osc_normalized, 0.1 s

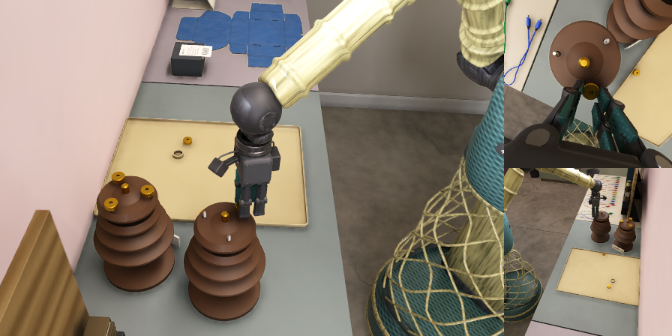R 850 -121 1065, 0 0 -100, -29 -96 0, 26. Base. Camera 1189 420 1765, -39 -62 -69, -87 49 5

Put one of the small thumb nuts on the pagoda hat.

[0.012, 0.014, 0.000, 0.002, 0.000, -0.307, 0.64, 0.000, 0.000, 0.000]
